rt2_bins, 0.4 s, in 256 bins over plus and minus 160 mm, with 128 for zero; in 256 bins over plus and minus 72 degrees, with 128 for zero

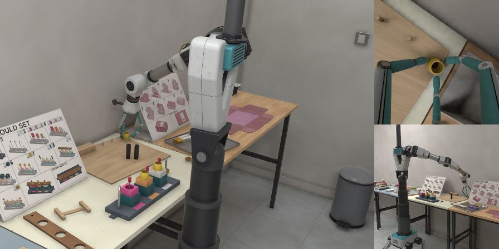R 618 -605 836, 22 -17 -96, -15 -98 14, 47, tips 0 -30 200, 26 15 199, -26 15 199. Base. Camera -386 1265 1705, 32 -88 -35, -92 -38 9

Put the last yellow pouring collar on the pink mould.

0 128 128 128 128 128 128 224 128 139 126 116 121 125 141 121 125 128 128 128
